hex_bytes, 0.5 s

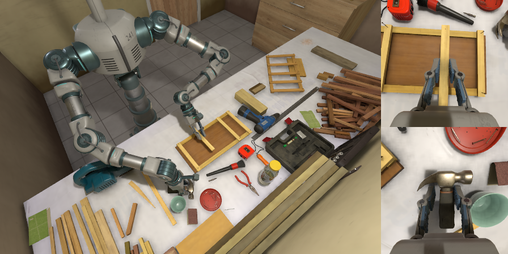R -91 910 265, 24 97 -3, 2 -4 -100, 38. L -3 842 514, 39 76 -52, -80 -1 -60, 18. Base. Camera 931, -6 83 56, 100 7 0

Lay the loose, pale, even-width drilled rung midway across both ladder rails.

8077FB8007FC7FA7FF9B17C84B1A2C800800800E17800800800
